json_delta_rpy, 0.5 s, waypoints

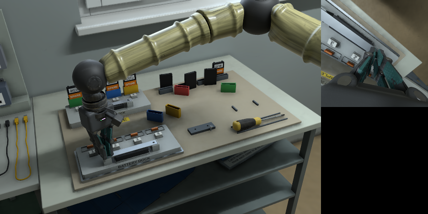R 744 188 77, 0 1 -100, -2 100 1, 7. Base. Camera 71 503 667, 66 -52 -54, -64 -76 -5

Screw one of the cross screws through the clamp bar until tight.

{"arm": {"position": {"x": -6.2, "y": -10.5, "z": 0.0}, "rotation": {"roll": -0.7, "pitch": -0.1, "yaw": -58.5}, "grip": 0.00}}
